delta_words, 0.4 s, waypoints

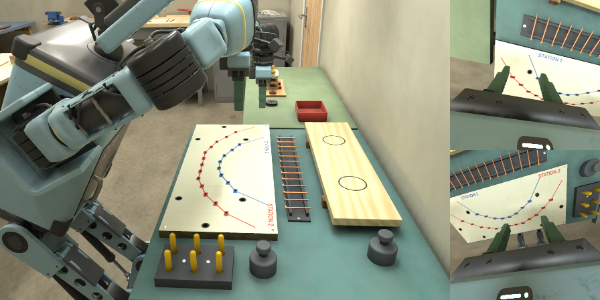R 28 299 854, 0 100 0, -8 0 -100, 64. L 113 416 1179, -1 100 0, -7 0 -100, 62. Base. Camera 1406, -1 45 89, 100 2 0

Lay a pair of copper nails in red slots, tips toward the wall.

R right 95 down 126 away 46 tipaway 0 close 43 L right 49 down 53 near 7 close 40 B500500500
